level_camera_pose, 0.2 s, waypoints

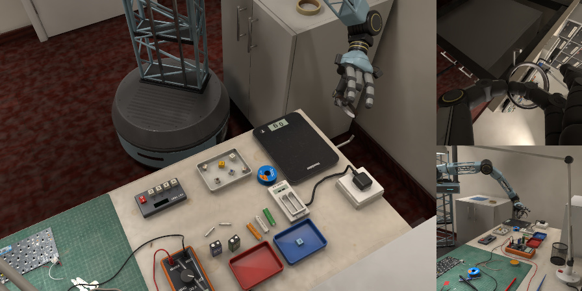R 366 895 865, -30 49 -82, 21 -81 -55, 0, tips 0 -14 158, 30 95 176, 0 8 160, -30 96 176. Camera 1657, -3 78 62, 100 3 0
R591724466470549418521419445000t500500500i500500500m500500500r500500500

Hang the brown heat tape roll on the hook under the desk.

R596738469474547416533422447000t500505497m500490494r500499501
